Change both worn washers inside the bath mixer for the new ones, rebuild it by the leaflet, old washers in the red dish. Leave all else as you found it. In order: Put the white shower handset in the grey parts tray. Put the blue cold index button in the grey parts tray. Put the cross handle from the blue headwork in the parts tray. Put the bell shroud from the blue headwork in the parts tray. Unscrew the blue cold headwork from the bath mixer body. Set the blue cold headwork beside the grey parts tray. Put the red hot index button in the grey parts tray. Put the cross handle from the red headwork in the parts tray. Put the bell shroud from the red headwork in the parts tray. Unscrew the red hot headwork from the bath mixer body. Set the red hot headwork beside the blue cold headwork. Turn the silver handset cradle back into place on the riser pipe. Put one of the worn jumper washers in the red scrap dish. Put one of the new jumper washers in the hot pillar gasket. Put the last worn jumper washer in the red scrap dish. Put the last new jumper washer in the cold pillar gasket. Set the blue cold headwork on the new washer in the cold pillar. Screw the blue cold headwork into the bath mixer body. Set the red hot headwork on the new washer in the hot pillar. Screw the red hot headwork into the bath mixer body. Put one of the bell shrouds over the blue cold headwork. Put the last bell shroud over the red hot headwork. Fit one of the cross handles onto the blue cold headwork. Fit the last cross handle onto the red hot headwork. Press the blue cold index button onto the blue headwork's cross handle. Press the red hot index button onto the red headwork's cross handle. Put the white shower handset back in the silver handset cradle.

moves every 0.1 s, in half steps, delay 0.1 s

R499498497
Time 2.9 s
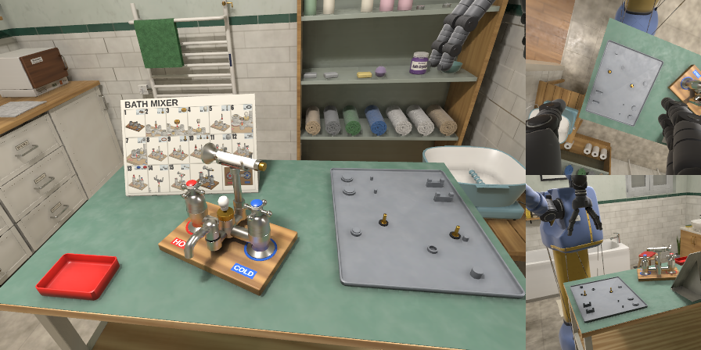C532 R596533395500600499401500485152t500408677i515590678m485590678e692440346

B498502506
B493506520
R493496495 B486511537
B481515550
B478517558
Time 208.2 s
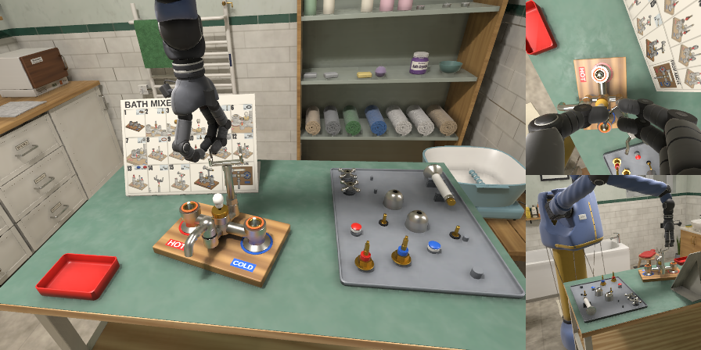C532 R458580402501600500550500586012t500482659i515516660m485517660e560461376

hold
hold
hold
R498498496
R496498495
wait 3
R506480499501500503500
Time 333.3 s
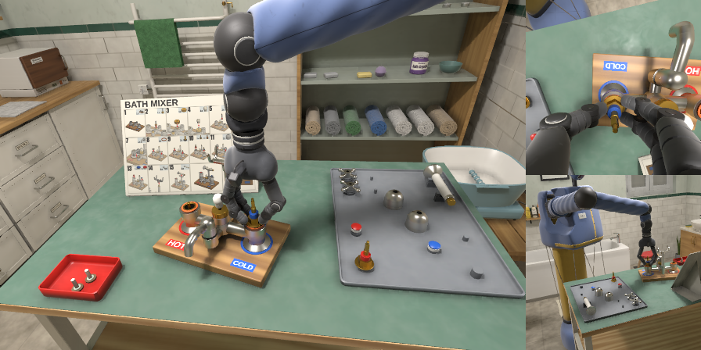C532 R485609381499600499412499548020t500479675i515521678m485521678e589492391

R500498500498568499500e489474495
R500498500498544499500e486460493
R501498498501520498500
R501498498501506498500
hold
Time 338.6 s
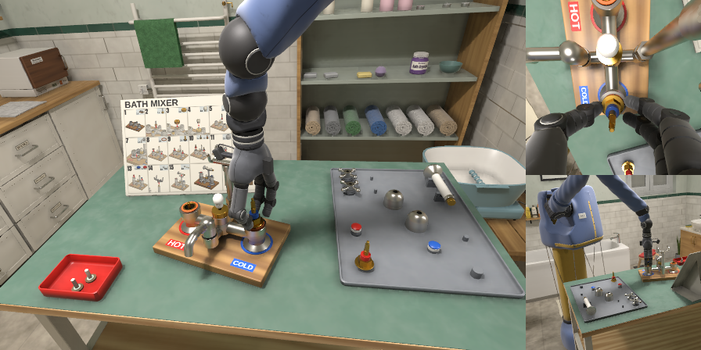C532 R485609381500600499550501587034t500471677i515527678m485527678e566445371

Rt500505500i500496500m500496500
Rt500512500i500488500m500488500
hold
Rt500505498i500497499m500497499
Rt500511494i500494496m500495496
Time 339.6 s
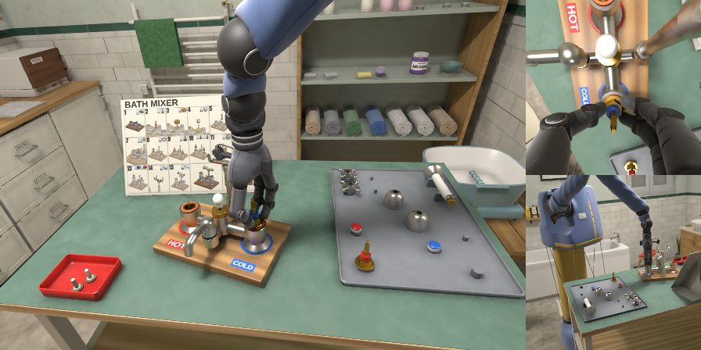C532 R485609381500600500555500583020t500479676i515521677m485521677e568448373

R501498498500588500500
R499498497499598502500
R499498497499600502500
R501498498499600502500e519538518
R501498498499600502500
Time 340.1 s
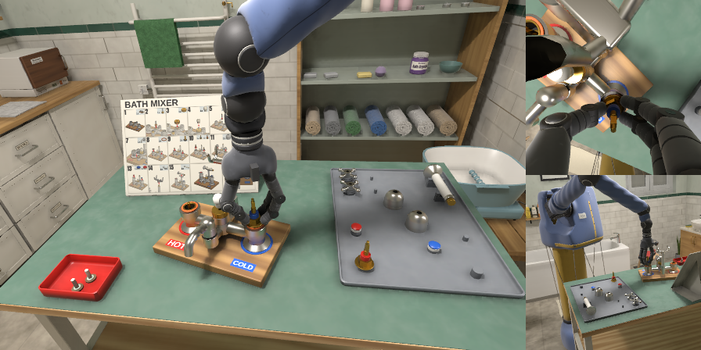C532 R485609381500600500598500519020t500478676i515520677m485520677e577462382

R501498498499600502500
R501498498499598502500e519538515
R501498498500598500500
R502498497500600500500
R502498497502600501500e518536513
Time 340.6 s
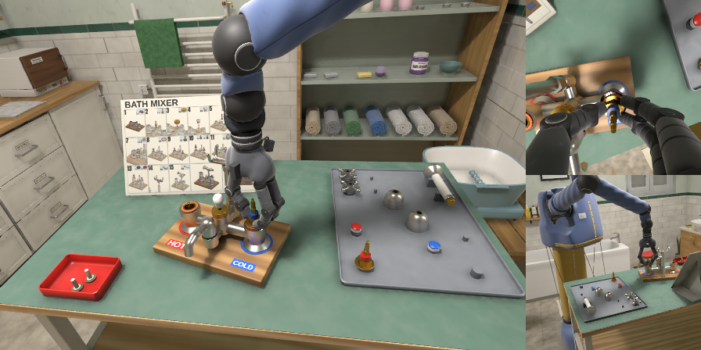C532 R484609381500600499573499432020t500478676i515520677m485520677e581471385

R502498497502598501500
R502498497502596501500e507524507
R502498497502592501500e505510503
R501498496500588500500
R501498496500592500500e507526507
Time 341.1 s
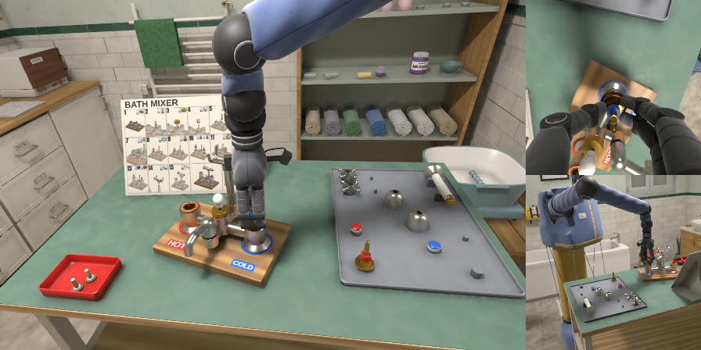C532 R485609381500600499490499400020t500479676i515521678m485520677e584478388

R502498497502596501500
R501498496503596499500
R501498496501596498500e501528506
R501498496501588498500e494510501
R501498496501576498500e491486496
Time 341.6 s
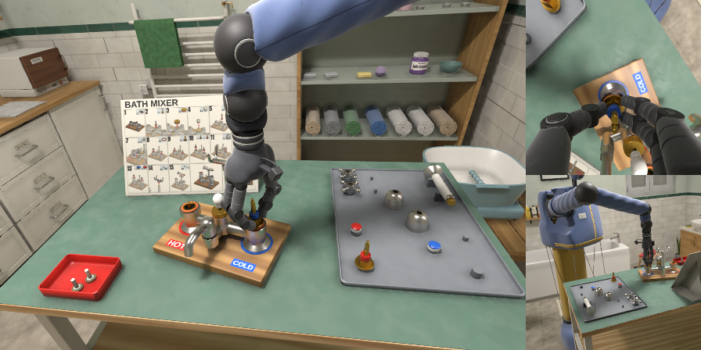C532 R485609381499600499416499445019t500479676i515521678m485521678e587485390

R501498496501564498500e488488496
R499498497501556498500
R499498497499548497500
R499498497499540497500
R499498497501534498500e499508502
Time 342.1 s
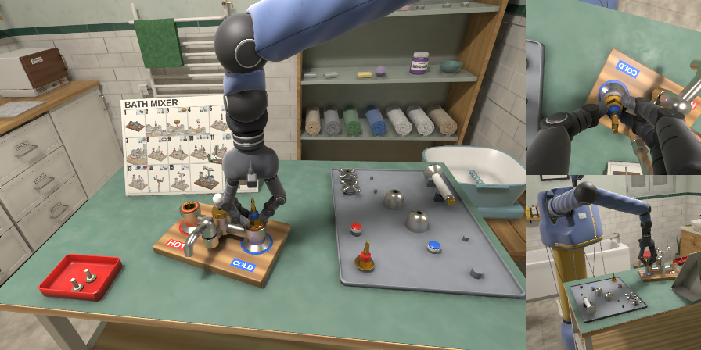C532 R485609381499600499400499503019t500480676i515521678m485521678e587485390

R499498497501534498500e494494498
R499498497499534497500e489490498
R499498497499534497500
R499498497501534498500
R499498497501536498500
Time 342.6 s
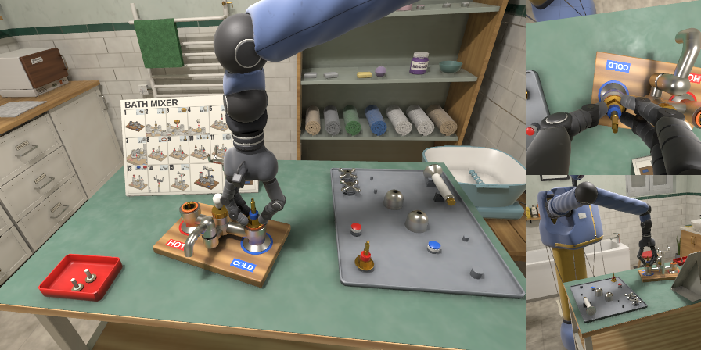C532 R485609381499600499406499535019t500480676i515521678m485521678e587485390

R499498497499536497500e494508501
R499498497498536499500
R498498496498536499500e494496498
R498498496499536497500e485478494
R498498496501530498500m500485495e485480494
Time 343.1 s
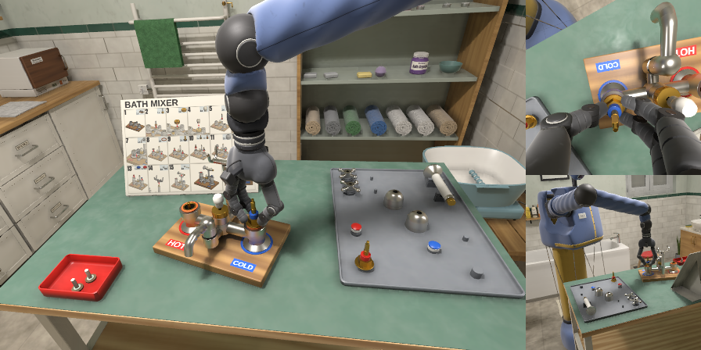C532 R485609381499600499422499563019t500480676i515522678m485520678e588486390

R497498498501520498500
R498498499500494500500
R498498499
hold
hold
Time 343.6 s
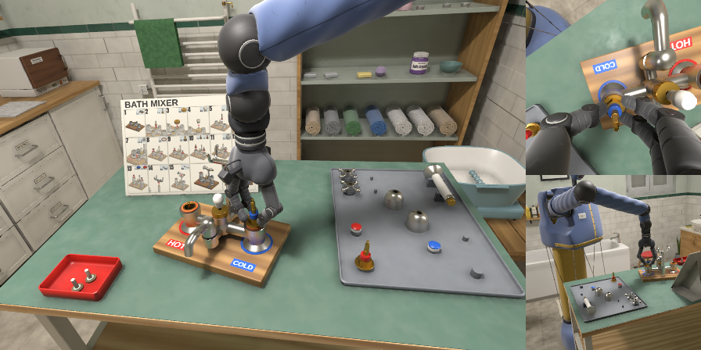C532 R485609381498600500427499568019t500480676i515522678m485520678e588483389

hold
R498498496501496496500t500512495i500489496m500491496
R497498498499492494500t500502499i500498499m500498499
R495498497498492496500t500499500i500501500m500501500
R498498496499490497500t500498500i500503500m500503500
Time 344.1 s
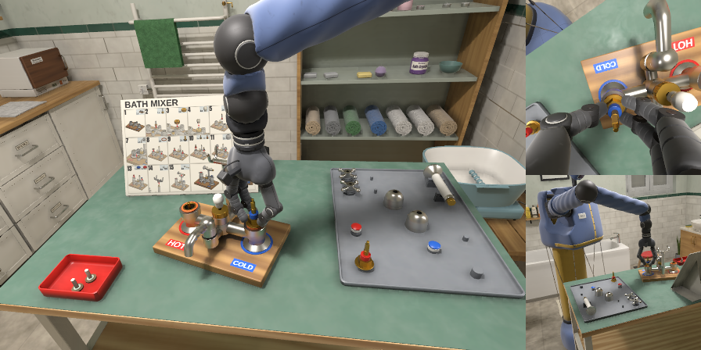C532 R485609381500600500425500566020t500479676i515522678m485520678e586482389

R499498497501478498500t500497500i500505500m500505500
R499498497500466500500t500494500i500506500m500507500
R499498497500460500500t500494500
R499492497500462500500
R498472496500476500500
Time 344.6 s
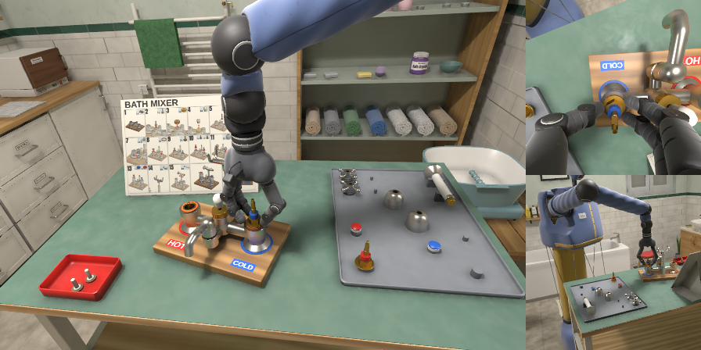C532 R485610381501600500412501547033t500472676i515528678m485527678e585481389

R498450496
R499436497
R501434498t500499501e507462490
R502438497e510462490
R507446493498498499500
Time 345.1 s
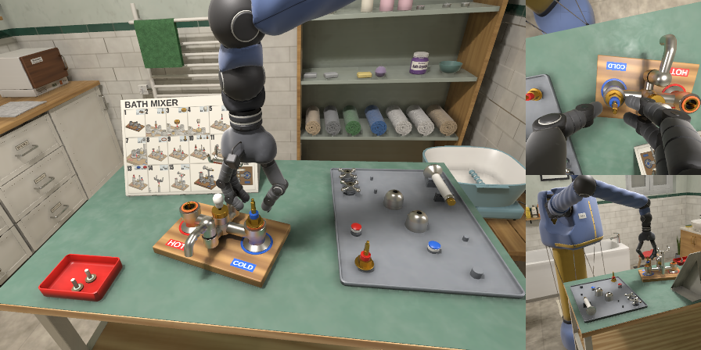C532 R485597381500600500407500537036t500470676i515529678m485528678e587473387

R516462491498486499500
R523476492501470498500
R530484489501450498500
R535486488498436499500e532476493
R537488485498428499500e535474492
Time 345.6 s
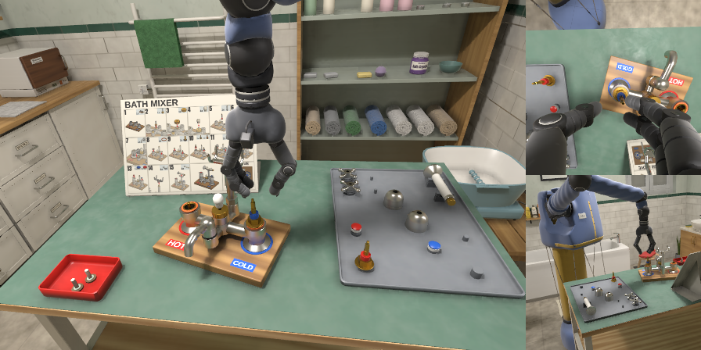C532 R490588379501600500401501516037t500470677i515529678m485528678e593466385

R536490486500426500500e532480493
R534494487500428500500e529484493
R532494488498428499500
R532496488499426497500
R531498487501426498500e526486494
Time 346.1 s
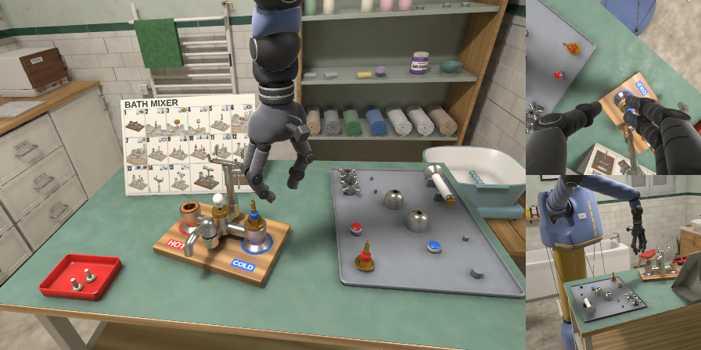C532 R499586376500600500411500455037t500470677i515529678m485528678e601459382

R531498487500426500500e526486494
R531498487498426499500e526488494
R530498489500428500500e525488493
R530502489500428500500e522492493
R528500488500426500500e523492494
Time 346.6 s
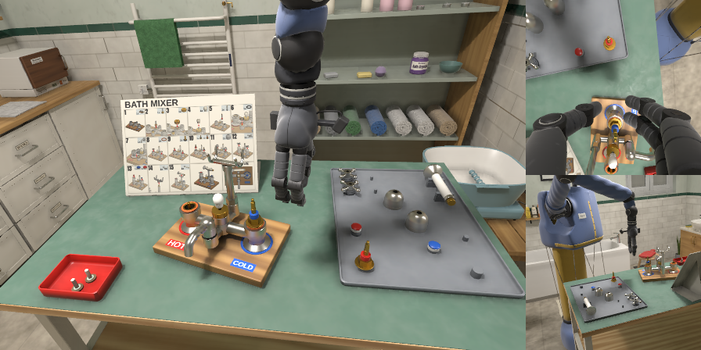C532 R509587374501600500467500405037t500470677i515529678m485528678e608455380

R530502489499426497500e525492495
R530502489501426498500e523492494
R529504486500426500500e526494494
R531504487498428499500e526494494
R530504489498428499500e523496494
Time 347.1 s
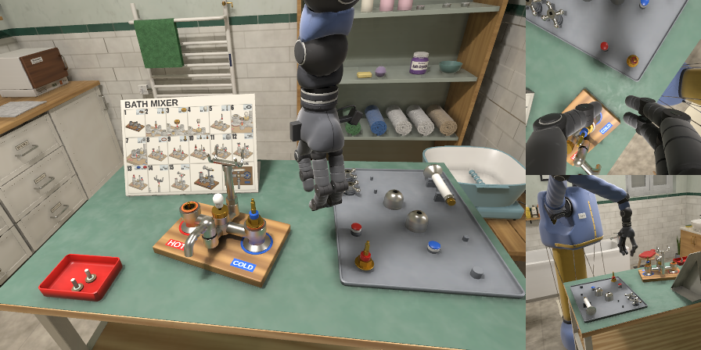C532 R518588371501600500537500407037t500470677i515529678m485528678e614452378

R531506487500426500500e526494494
R532508488500426500500
R534508487500426500500e541528507
R535510488500428500500e546542510
R535516488501432498500
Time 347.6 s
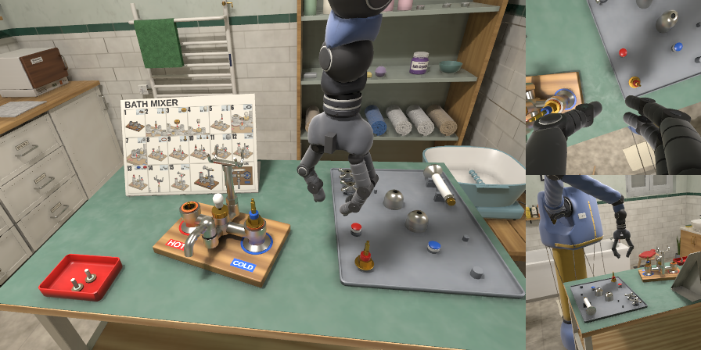C532 R526590368500600500588499453037t500470677i515529678m485528678e622452377

R534516487501438498500
R532516486500456500500
R534522487500476500500e541538507
R539538486500490500500e546564515
R542552485e540564513
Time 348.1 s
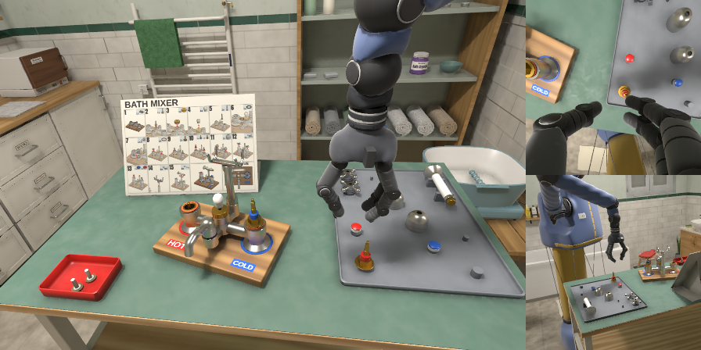C532 R536596366500600500600500499037t500470677i515529678m485528678e631458378

R531548490e526546508
R515536493501500498500
R505524493
R501512496
R499504497
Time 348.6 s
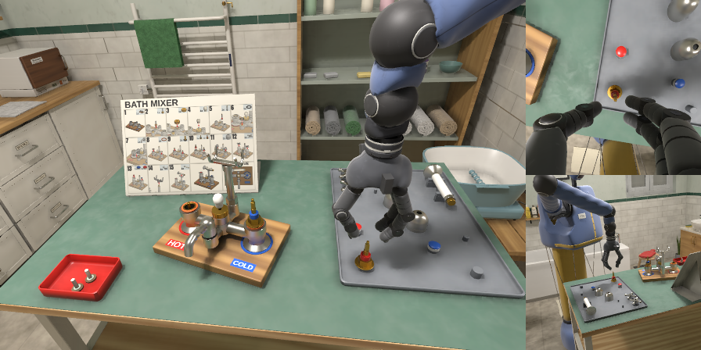C532 R543607364501600500600499500037t500470677i515529678m485528678e636469380

hold
hold
hold
hold
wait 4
R500516500500502500500
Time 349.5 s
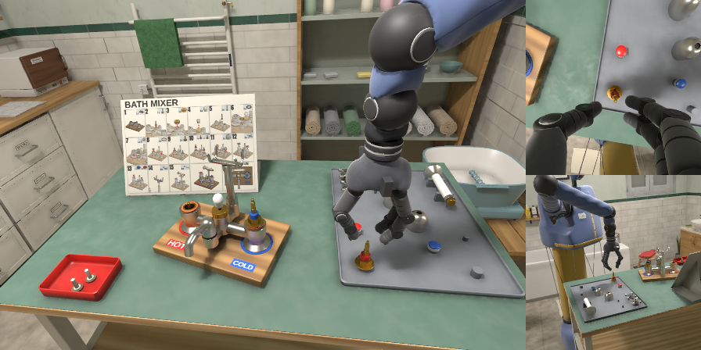C532 R543608364501600500600499500037t500470677i515529678m485528678e636470381

R503536502e514550512
R503546502e520574516
R503548502
R501548498
R498544496
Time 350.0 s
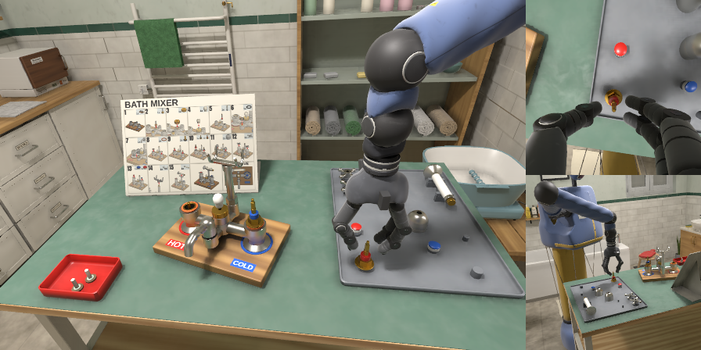C532 R544618365501600499600499499037t500470677i515529678m485528678e637481384

R498536496
R499526497
R499516497
R499510497
hold
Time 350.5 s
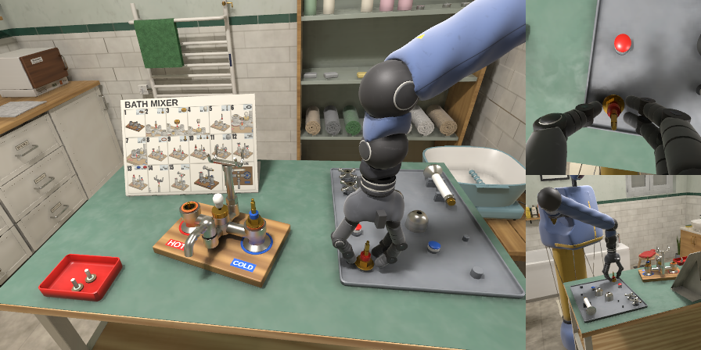C532 R544627364501600500600499499037t500470677i515529678m485528678e635488386

R499498497
hold
hold
Rt500509500i500492500m500492500
Rt500513500i500488500m500488500
Rt500512500i500488500m500488500
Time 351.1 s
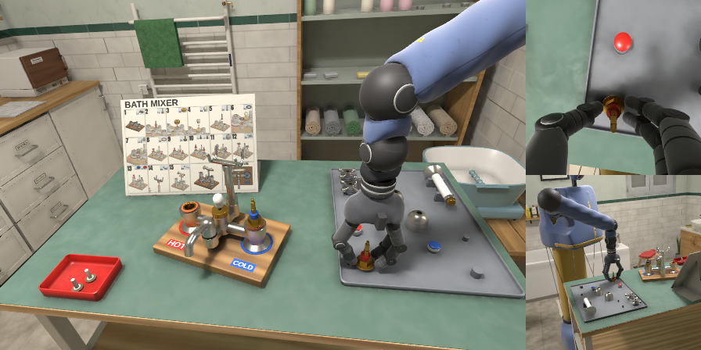C532 R544628364501600500600499499029t500474677i515525678m485525678e635489386

Rt500502499i500499500m500499500
Rt500505497i500497498m500497498
Rt500510494i500494496m500493496
R497490498t500508496i500495497m500495497
R497472498e511482495
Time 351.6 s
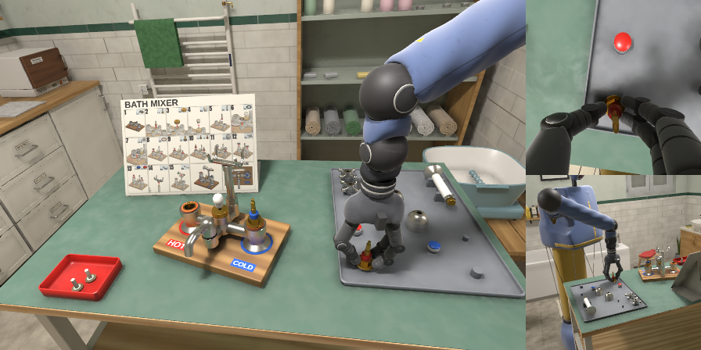C532 R544628364501600500600499499020t500479676i515522678m485522678e635489386

R490448493e503466492
R479422485500496500500e497452491
R462410478500490500500t500508497i500493498m500493498e480442491
R444410471500482500500t500509497i500492498m500492498
R431416469498478499500t500511496i500491497m500491497
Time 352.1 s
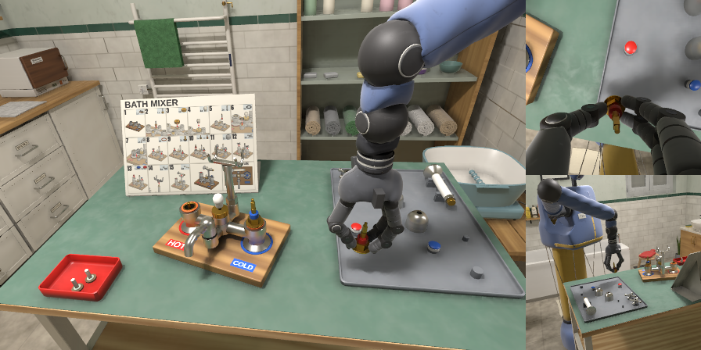C532 R539613362500600500600500502020t500480675i515522678m485522678e633478384

R423420474498476499500
R417426476500474500500t500510496e429448494
R413432479500472500500e425448492
R409436484500470500500e424456491
R406440488500468500500e424462491
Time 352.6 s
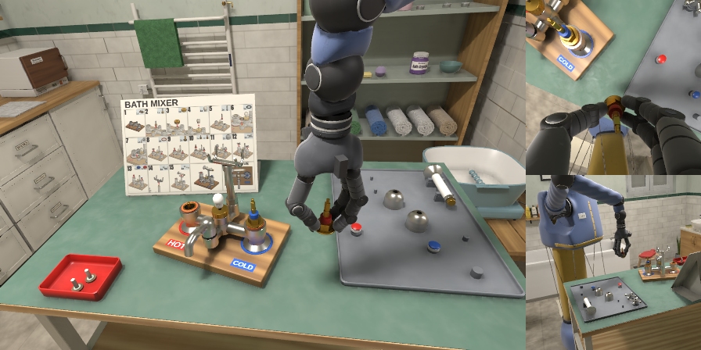C532 R516591355500600500596499529020t500480675i515522678m485522678e613462382

R403444496500468500500e423466488
R401448502500468500500e426470488
R402454512500468500500e424476487
R400458521500468500500e425478485
R401466531499468502500e425486485
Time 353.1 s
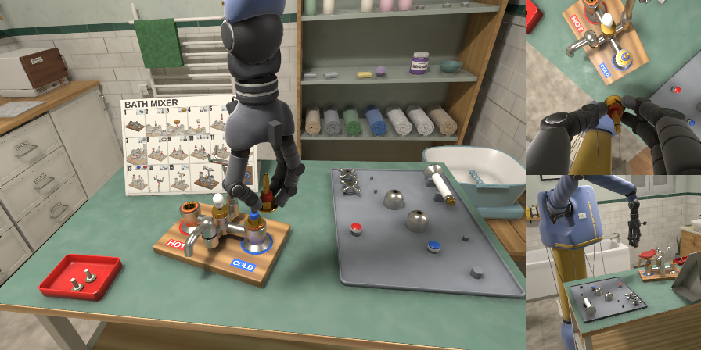C532 R490578357501600500583499556020t500480675i515522678m485522678e591452379

R402472539501468503500e425490485
R405482549502470501500e425496485
R410490557502470501500e425504485
R416502566502470501500e427510486
R423512573502472501500
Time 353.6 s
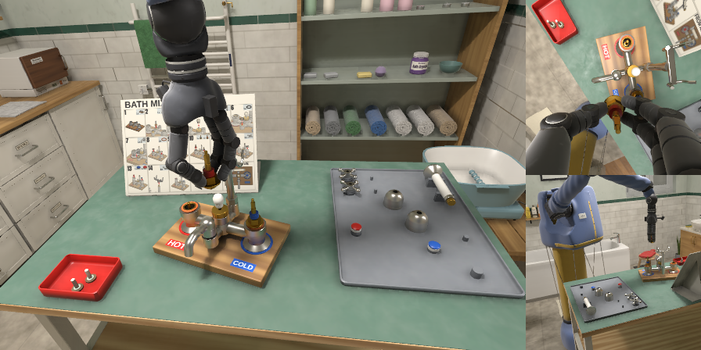C532 R464573371501600499562500578020t500480675i515522678m485522678e569449374

R431526576502474501500
R439538577503476502500
R449554574503480502500
R461570568503484502500
R472576554503490502500
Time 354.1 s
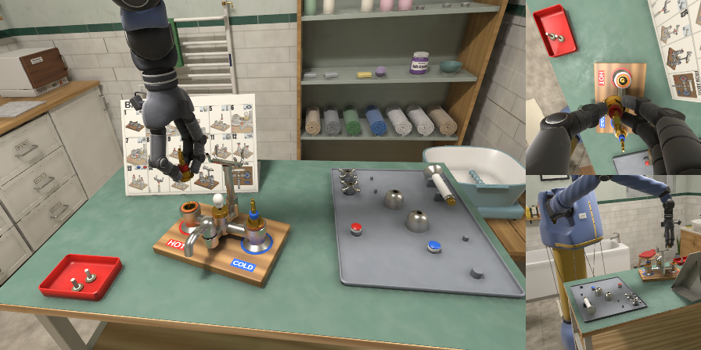C532 R446584391501600499543501590019t500480675i515522678m485522678e550456371

R485574536
R494562520
R498542506
R500526500
R501516498
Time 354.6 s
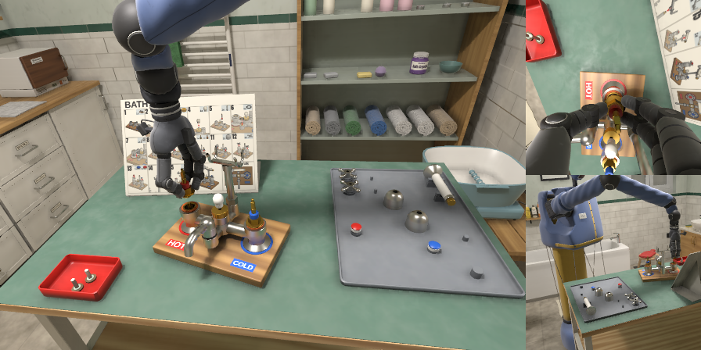C532 R443601399500600499540501591019t500480675i515522678m485522678e542469373

R501510498
R499506497
R499502497
R499500497
hold
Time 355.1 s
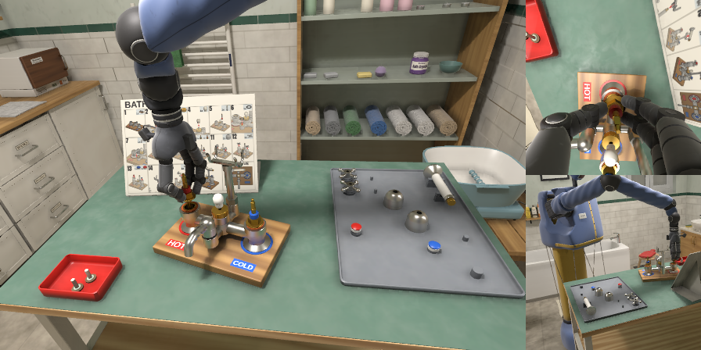C532 R443603399500600500540500591019t500480675i515522678m485522678e542471374

hold
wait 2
R500496493501504498500
R501498491501508498500
R501500491500508500500
R502500494500506500500
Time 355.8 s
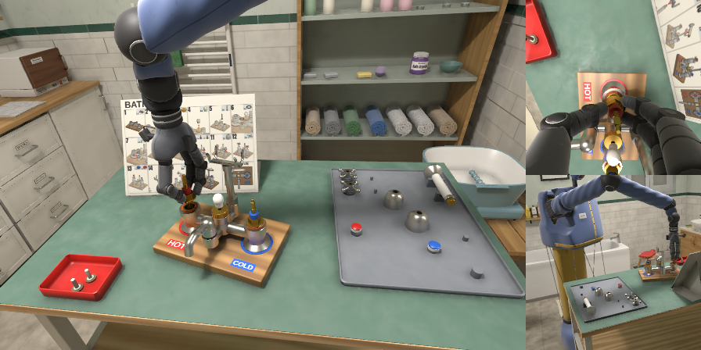C532 R443604398501600500544500590019t500480675i515522678m485522678e542471374

R501502496
R501502496
R499502497
R499500497
R499502497
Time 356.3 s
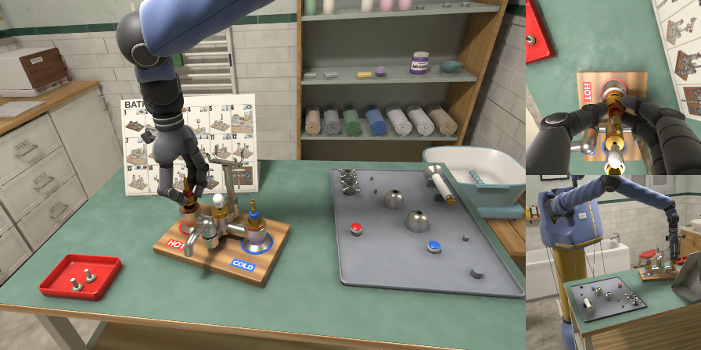C532 R444605398501600500546500589019t500480675i515522678m485522678e543472375

R499504497
R499496497
hold
hold
hold
hold
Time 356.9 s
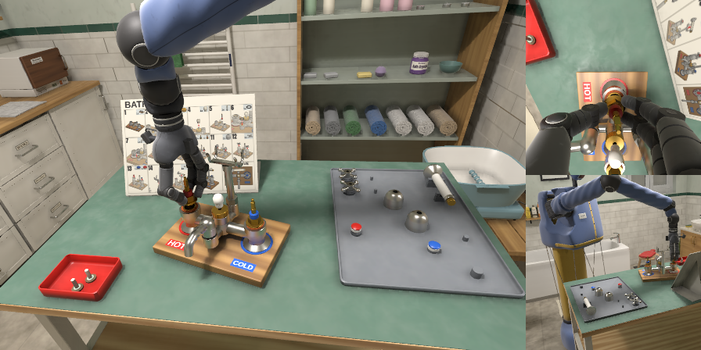C532 R444605398501600500546500589019t500480675i515522678m485522678e543472375

hold
R499494497
R498492499
R496492499
R494494498499500502500
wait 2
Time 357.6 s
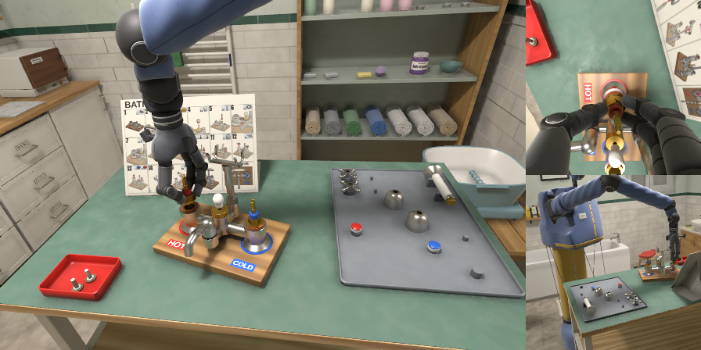C532 R443604398500600499546501589019t500480675i515522678m485522678e543472375

hold
R499498497
R499500497
R499502497
R499502497
R499502497
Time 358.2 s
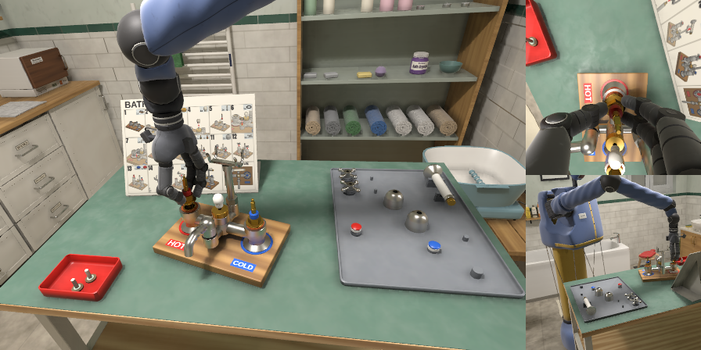C532 R443605398500600499546501589019t500480675i515522678m485522678e543472375

R498502496
R498502496
R499504497
R499506497
R499504497
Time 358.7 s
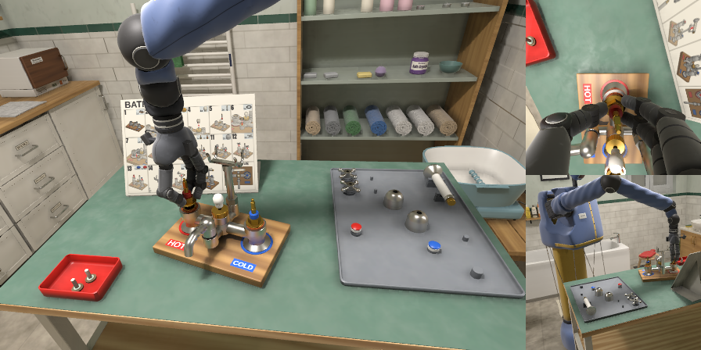C532 R443606398500600499546501589019t500480675i515522678m485522678e542473375

R499504497
R499502497
R499502497
R499496497
hold
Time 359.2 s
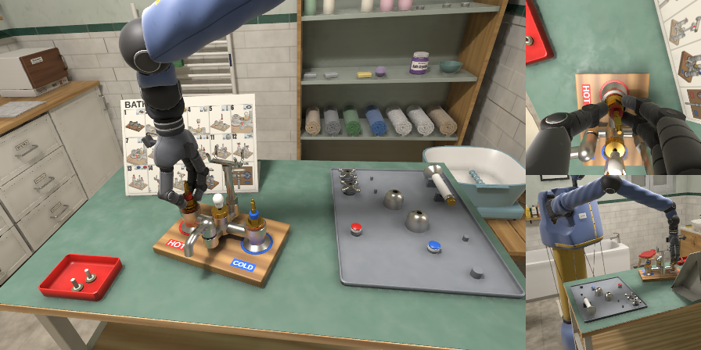C532 R443608398500600500546500589019t500481675i515523678m485522678e542474375

hold
hold
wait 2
R498498496500518500500
R498498496503540499500
R501498496503568499500
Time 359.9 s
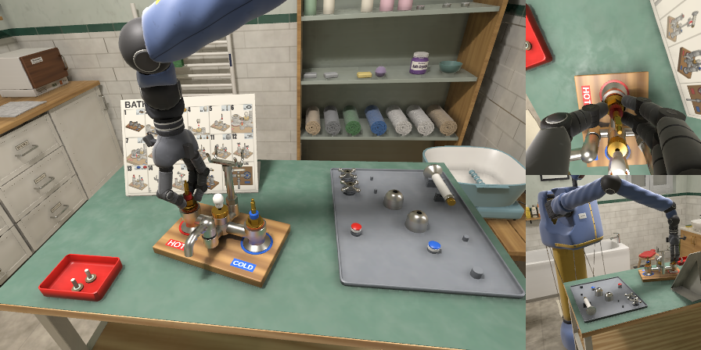C532 R443608398500600500554500584019t500481675i515522678m485522678e542475376

R501498496500592500500
R501500496499602502500
R502500497499602502500
R502500494500602500500
R502500494500604500500
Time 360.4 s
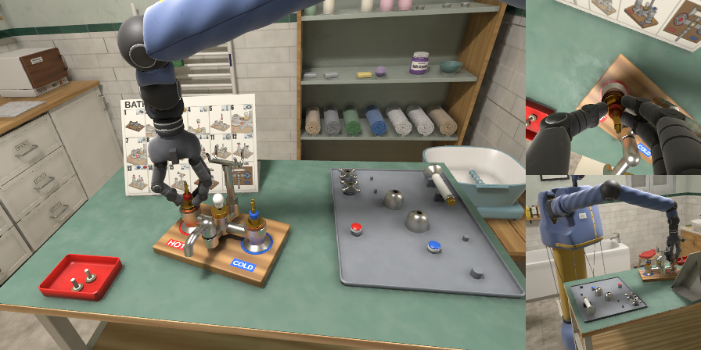C532 R443607398500600501599500513019t500480675i515522678m485521678e546484380

R502500494499602502500t500511496m500491497
R502500494499600502500e500538507
R503500492498598499500
R501500491498598499500
R500502493499598502500i500493498m500494498
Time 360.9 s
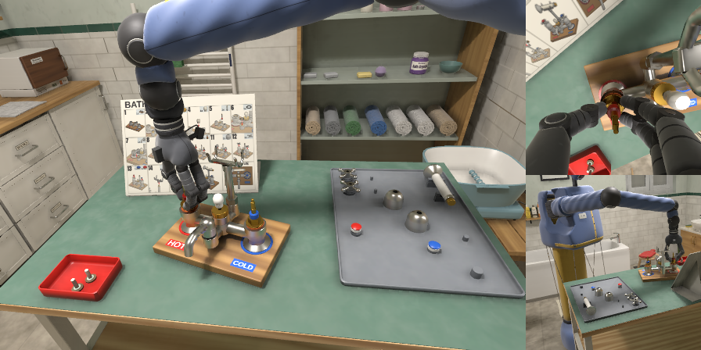C532 R443607398500600501569500427019t500478676i515520677m485520677e548494382

R500502493499598502500
R503502492500598500500
R501502491500598500500e494534501
R501502491500598500500e497528501
R501502491499598502500e497528501
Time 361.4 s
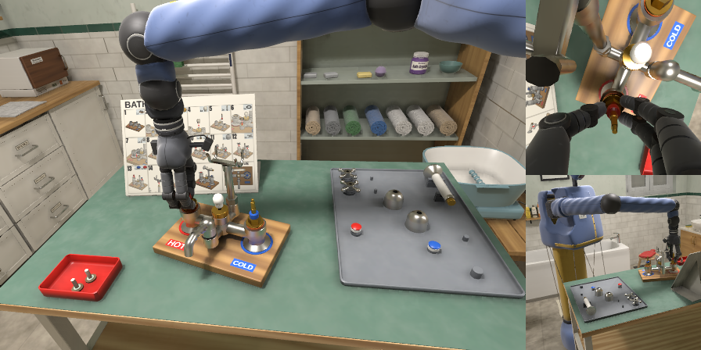C532 R443607399500600501483501401019t500478676i515520677m485519677e549502384

R501502491497598501500e497526501
R501502491498596499500e489518498
R501504491498594499500e494510498
R501502491500594500500t500515494i500495498e494510498
R501502491500594500500e494508498
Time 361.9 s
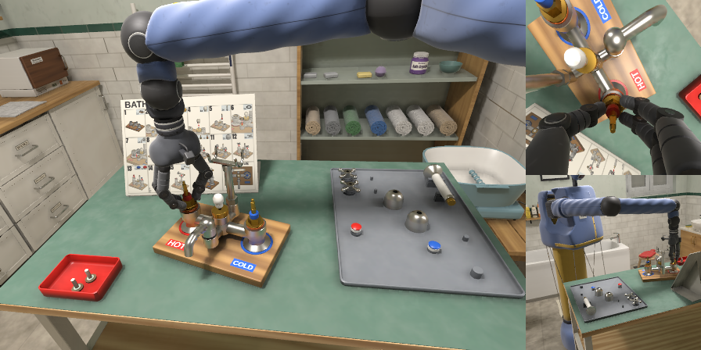C532 R443607399499600500412499453020t500477676i515520677m485520677e550506384

R501502491498594499500e492502497
R500502490498594499500e491506496
R498502492498594499500e486510495
R498502492498592499500e486504495
R498502492498592499500e486506495
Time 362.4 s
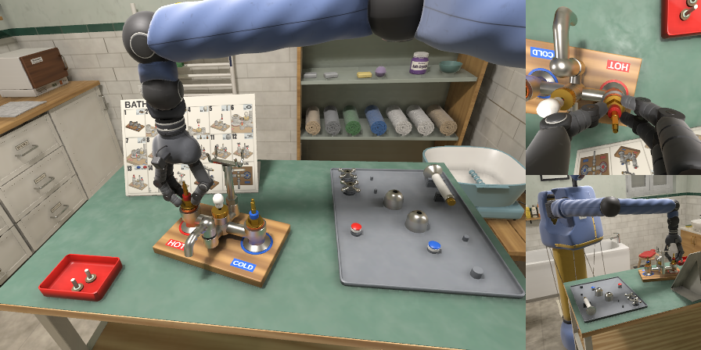C532 R443607399499600500408499539020t500479675i515521678m485522678e550506384

R498502492498594499500e491508496
R497502493498584499500t500511496i500490497m500489497e491494496
R497500493498562499500e487476494
R496500495498538499500e487474494
hold
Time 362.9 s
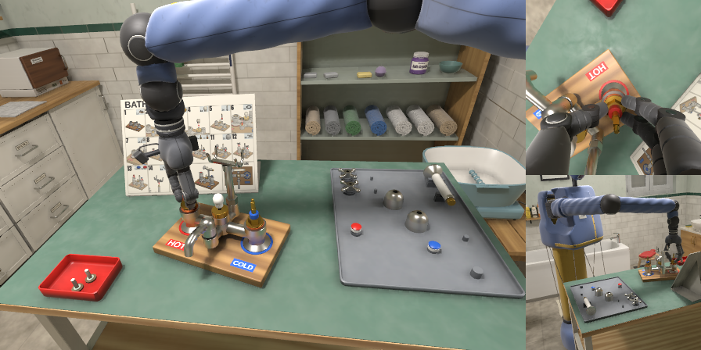C532 R443608398500600501456499590020t500480675i515522678m485523678e549503384

hold
hold
R499496497500500500500
hold
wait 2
R498500496498502499500t500506498i500494498m500494498e491498496
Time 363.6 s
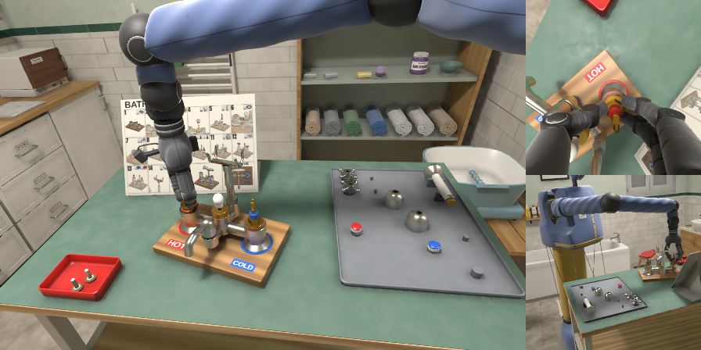C532 R443608398500600501460499591020t500480675i515522678m485522678e549501384

R498500496498504499500t500501500i500499500m500499500e489492495
Rt500499500i500501500m500501500e489490495
R498500496500494500500t500497500i500503500m500503500
R498500496500474500500t500496500i500504500m500504500
R499498497500452500500t500496500i500505500m500505500
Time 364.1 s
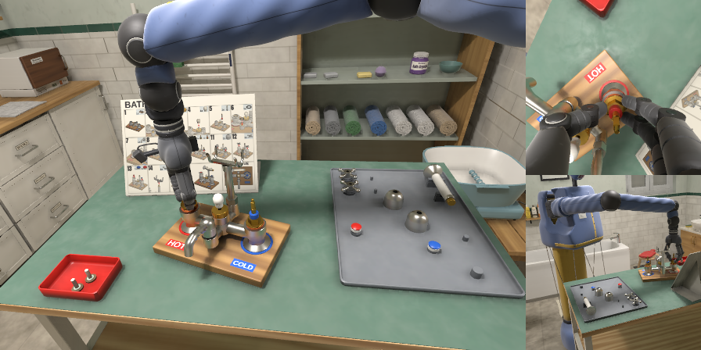C532 R443608398500600501459499591022t500479675i515523678m485523678e548498383

R499498497498428499500i500503500
R500498500499410497500t500498500i500501500
R498496499500404500500t500497501
R499496497500402500500e491468492
R499496497501400498500m500499500
